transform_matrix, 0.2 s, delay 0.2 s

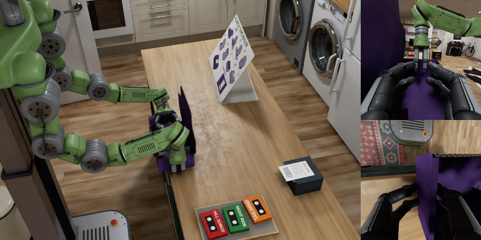R 494 -114 899, -1 29 -96, -1 96 29, 5, tips 18 -10 142, 18 11 143, -18 11 143, -18 -10 142. L 493 26 962, 1 -100 -2, -100 -1 3, 22, tips 19 19 146, 18 -19 147, -18 -19 147, -18 19 147. Base. Camera 367 -1218 2112, 11 75 -66, 98 -19 -5
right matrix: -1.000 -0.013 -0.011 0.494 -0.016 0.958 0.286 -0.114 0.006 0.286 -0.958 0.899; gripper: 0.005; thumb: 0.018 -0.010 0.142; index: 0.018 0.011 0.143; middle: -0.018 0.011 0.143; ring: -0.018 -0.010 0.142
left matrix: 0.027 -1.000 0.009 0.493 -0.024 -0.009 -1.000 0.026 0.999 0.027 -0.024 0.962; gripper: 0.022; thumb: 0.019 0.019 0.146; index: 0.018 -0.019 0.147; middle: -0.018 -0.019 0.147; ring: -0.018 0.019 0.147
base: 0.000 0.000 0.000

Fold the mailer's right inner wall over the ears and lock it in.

right matrix: -1.000 -0.013 -0.015 0.494 -0.019 0.854 0.520 -0.114 0.006 0.521 -0.854 0.902; gripper: 0.008; thumb: 0.018 -0.011 0.142; index: 0.018 0.011 0.142; middle: -0.018 0.012 0.142; ring: -0.018 -0.012 0.142
left matrix: 0.032 -0.999 0.006 0.492 -0.019 -0.007 -1.000 0.026 0.999 0.032 -0.019 0.960; thumb: 0.018 0.019 0.147; middle: -0.018 -0.019 0.146
base: 0.000 0.000 0.001
